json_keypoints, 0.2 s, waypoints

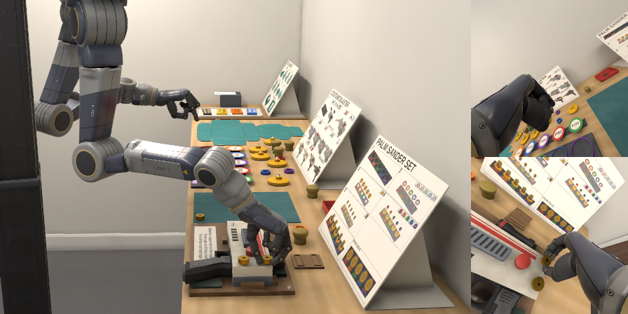R 391 -431 61, 0 0 -100, 97 -24 0, 15, tips 12 32 124, 23 63 125, 6 60 124, -10 42 56, -22 42 51. L 410 273 220, 62 -16 -76, -74 20 -64, 0, tips 21 -44 80, 17 -48 125, 6 -44 74, -10 -40 66, -22 -39 59. Base. Camera -35 -1525 614, 30 92 -27, 95 -30 1
{"right": {"points": [391.4, -431.5, 181.2, 373.9, -427.2, 61.2, 408.1, -435.7, 61.1], "thumb": [12.4, 31.6, 124.1], "index": [23.5, 63.3, 125.0], "middle": [5.8, 60.4, 124.0], "ring": [-9.9, 42.5, 56.1], "little": [-21.6, 41.5, 51.3]}, "left": {"points": [335.1, 292.3, 311.7, 402.7, 274.8, 213.5, 417.4, 270.7, 226.4], "thumb": [21.3, -44.2, 80.2], "index": [17.1, -48.3, 124.7], "middle": [6.0, -43.7, 74.3], "ring": [-9.8, -40.1, 65.9], "little": [-22.4, -38.6, 59.5]}, "base": [0.0, 0.0, 0.000]}

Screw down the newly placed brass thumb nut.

{"right": {"points": [392.4, -426.9, 182.4, 383.6, -421.8, 62.4, 401.2, -432.3, 62.4], "thumb": [19.3, 43.6, 121.1], "index": [22.4, 56.4, 123.0], "middle": [5.8, 57.7, 123.1], "ring": [-10.1, 42.8, 56.0], "little": [-20.8, 40.6, 51.8]}, "left": {"points": [335.2, 293.3, 311.4, 402.8, 275.6, 213.3, 417.5, 271.6, 226.2], "thumb": [20.9, -44.3, 80.8], "index": [16.7, -48.5, 124.3], "middle": [6.2, -43.7, 74.5], "ring": [-9.8, -40.1, 65.8], "little": [-22.4, -38.7, 59.7]}}
